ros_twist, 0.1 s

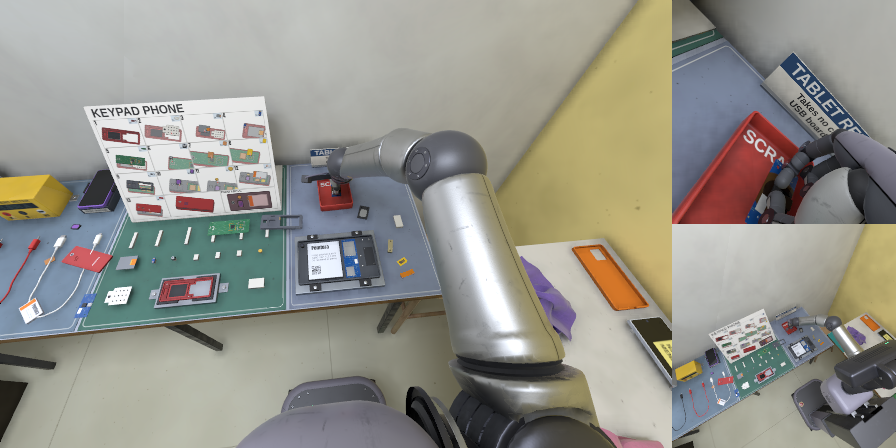R 650 -64 856, -4 4 -100, 99 -14 -5, 0, tips 15 30 91, 17 47 92, 5 38 53, -8 36 47. Base. Camera 124 -9 1442, 57 -6 -82, -11 -99 0

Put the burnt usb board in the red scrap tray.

twist: {linear: {x: -0.004, y: -0.001, z: 0.006}, angular: {x: 0.01, y: 0.05, z: -0.04}}
gripper: {position: 0.000}
thumb: {thumb_x: 0.000, thumb_y: 0.000, thumb_z: 0.000}
index: {index_x: 0.000, index_y: 0.000, index_z: 0.000}
middle: {middle_x: 0.000, middle_y: 0.000, middle_z: 0.000}
ring: {ring_x: 0.000, ring_y: 0.000, ring_z: 0.000}
cmd_vel: {linear: {x: 0.000, y: 0.000}, angular: {z: 0.00}}
